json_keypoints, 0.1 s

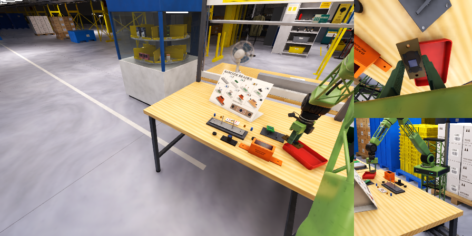R 814 -167 77, 0 1 -100, 71 -71 -1, 43. Base. Camera 22 226 666, 76 29 -58, 35 -94 0
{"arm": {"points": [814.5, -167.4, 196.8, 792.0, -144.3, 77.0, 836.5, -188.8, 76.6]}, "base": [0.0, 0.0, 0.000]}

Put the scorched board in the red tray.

{"arm": {"points": [803.9, -209.8, 186.8, 785.0, -188.5, 66.7, 822.9, -231.4, 66.8]}, "base": [0.0, -0.2, 0.000]}
